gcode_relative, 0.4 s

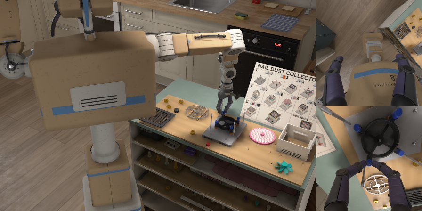R 179 -628 84, 0 0 -100, -40 92 1, 9, tips 0 -13 145, 0 13 146. L 275 72 558, 0 0 -100, 0 -100 0, 126, tips 0 75 146, 0 -74 147. Base. Camera -1210 20 1148, 81 -18 -56, -23 -97 -2

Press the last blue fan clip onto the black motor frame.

T1 G91 G1 X0.4 Y0.1 Z-1.9 A0.0 B0.0 C0.0 S0.0
T1 M100 (thumb) 0.0 14.9 -8.1
T1 M100 (index) 0.0 -20.8 -13.2
